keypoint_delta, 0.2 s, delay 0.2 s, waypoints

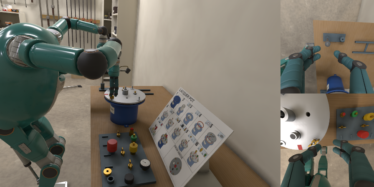R -110 340 849, 1 100 0, 24 0 -97, 30, tips 0 -24 145, 12 23 146, -12 22 147. L -277 312 1424, 1 100 0, 97 -1 24, 34, tips 0 26 145, 12 -25 147, -12 -25 146. Base. Camera 561, 3 37 93, 100 -9 0

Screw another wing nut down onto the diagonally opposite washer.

R525539458532500482469500515t500509498i500493499m500492499 L499500501496501498505501500t500500500i500500499m500500500 B501500500
